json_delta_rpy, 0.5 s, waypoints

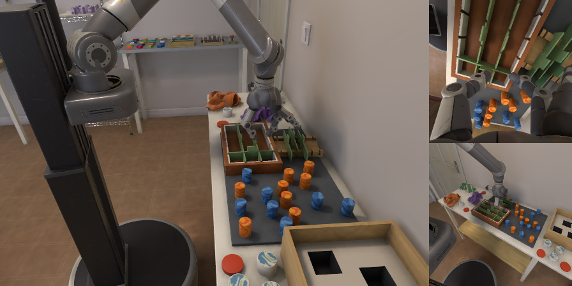R 566 -131 950, 1 1 -100, 100 6 1, 37, tips 0 -32 176, 30 125 157, 0 29 178, -30 124 157. Camera 198 -930 1453, 20 82 -53, 97 -26 -4

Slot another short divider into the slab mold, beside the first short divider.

{"arm": {"position": {"x": 54.0, "y": 10.5, "z": 0.0}, "rotation": {"roll": -0.5, "pitch": 0.2, "yaw": 32.6}, "thumb": {"thumb_x": 0.0, "thumb_y": 0.5, "thumb_z": 0.6}, "index": {"index_x": 0.0, "index_y": 0.1, "index_z": -0.1}, "middle": {"middle_x": 0.0, "middle_y": 0.1, "middle_z": -0.1}, "ring": {"ring_x": 0.0, "ring_y": -0.3, "ring_z": 0.4}}}
